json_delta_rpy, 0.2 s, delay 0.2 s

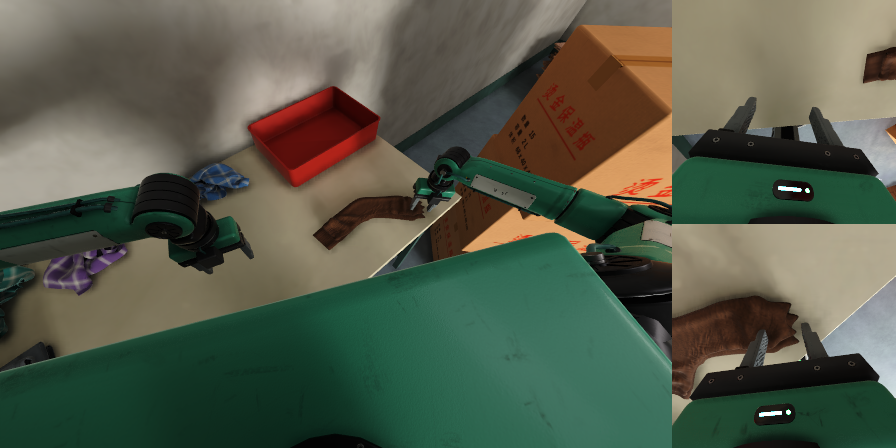R 478 -414 24, 2 7 -100, -32 -94 -8, 51. L 350 166 209, -1 0 -100, 15 -99 0, 79. Base. Head -14 60. Camera 119 -17 684, 48 -12 -87, -25 -97 0

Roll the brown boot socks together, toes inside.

{"right": {"position": {"x": 0.1, "y": -0.2, "z": -0.8}}, "left": {"position": {"x": -0.3, "y": 0.2, "z": 0.1}}}
